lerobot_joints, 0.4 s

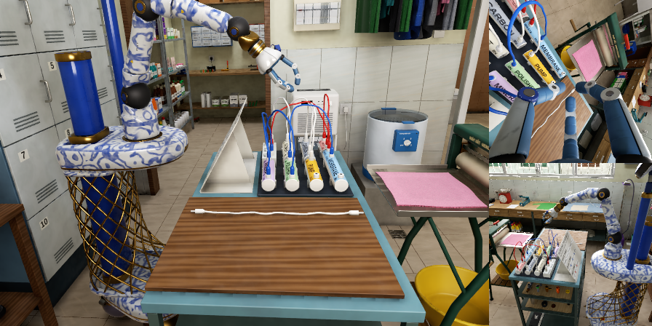R joints 38 18 25 95 7 26 38, 660 -141 1167, 69 -2 -72, 36 -86 36, 20, tips 0 -18 147, 15 9 147, -16 9 147. Torso joints 564. Base. Camera 598 -1278 1345, -9 92 -37, 100 8 -4
{"j1.pos": 37.5, "j2.pos": 18.3, "j3.pos": 24.7, "j4.pos": 94.8, "j5.pos": 7.1, "j6.pos": 26.1, "j7.pos": 37.7, "grip.pos": 14, "thumb_x.pos": 0.0, "thumb_y.pos": -17.8, "thumb_z.pos": 146.6, "index_x.pos": 15.1, "index_y.pos": 9.1, "index_z.pos": 146.7, "middle_x.pos": -15.7, "middle_y.pos": 9.3, "middle_z.pos": 146.7, "t1.pos": 564.2, "forward.pos": 0.0, "left.pos": 0.0, "turn_left.pos": 0.0}

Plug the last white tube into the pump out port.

{"j1.pos": 42.0, "j2.pos": 19.7, "j3.pos": 27.9, "j4.pos": 95.3, "j5.pos": 11.5, "j6.pos": 23.3, "j7.pos": 32.1, "grip.pos": 15, "thumb_x.pos": 0.0, "thumb_y.pos": -18.1, "thumb_z.pos": 146.7, "index_x.pos": 15.7, "index_y.pos": 9.5, "index_z.pos": 146.9, "middle_x.pos": -16.4, "middle_y.pos": 9.7, "middle_z.pos": 147.0, "t1.pos": 564.2, "forward.pos": 0.0, "left.pos": 0.1, "turn_left.pos": 0.0}
